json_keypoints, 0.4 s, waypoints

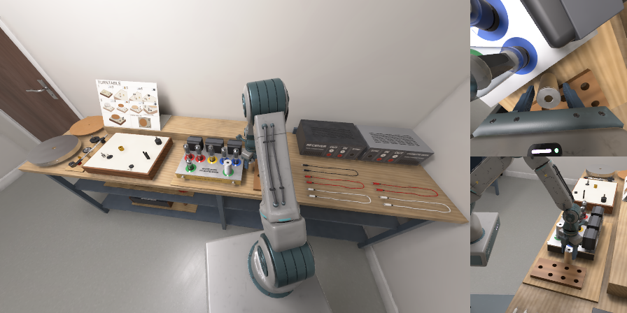R 550 -45 69, 0 -1 -100, 68 -74 1, 58. Base. Head -10 48. Camera 2 136 759, 66 -11 -74, -17 -99 0
{"arm": {"points": [550.1, -43.9, 188.9, 523.6, -16.4, 68.7, 576.2, -73.5, 69.2]}, "base": [0.0, 0.0, 0.000], "head": [-0.173, 0.837]}

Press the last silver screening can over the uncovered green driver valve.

{"arm": {"points": [549.9, -44.8, 185.9, 533.6, -26.9, 65.9, 566.5, -62.7, 66.0]}, "base": [0.0, 0.0, -0.001]}
